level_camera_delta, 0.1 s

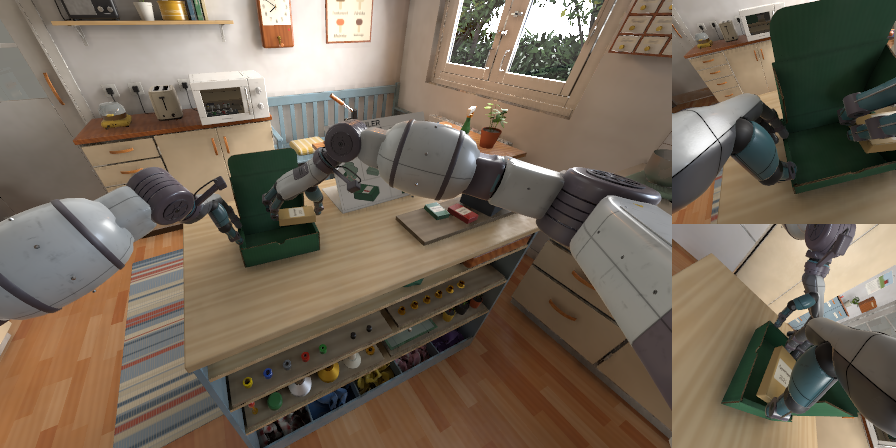R -108 418 596, -11 94 34, -98 -4 -20, 95, tips 22 1 154, 30 115 155, 6 117 155. L -276 463 563, 36 92 12, 42 -4 -91, 47, tips 22 -25 153, 31 -93 154, 6 -93 154. Base. Head -19 38. Camera 552, 0 61 79, 100 0 0

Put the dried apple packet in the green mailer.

R452515510507487498485t501514501i500491501m500495500 L501515500499499501502t499502501i499500500m500501500 B500500500 E500500
